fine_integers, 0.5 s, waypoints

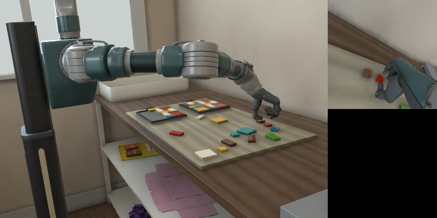R 698 -231 35, 0 1 -100, 96 -29 0, 15, tips 17 26 107, 17 68 108, 7 44 74, -10 40 66, -21 39 60. Base. Camera -97 -1101 400, 38 89 -25, 91 -41 -7
69845,-23129,3478,-25189,-18663,-117,1517,1737,2562,10684,1706,6783,10816,662,4375,7375,-982,4005,6588,-2149,3875,5963,0,0,0

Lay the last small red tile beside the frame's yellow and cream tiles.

70317,-23685,2812,-25313,-18558,-86,1537,1734,2483,10686,1694,6772,10818,663,4381,7366,-987,4017,6551,-2129,3872,5967,-14,-19,1
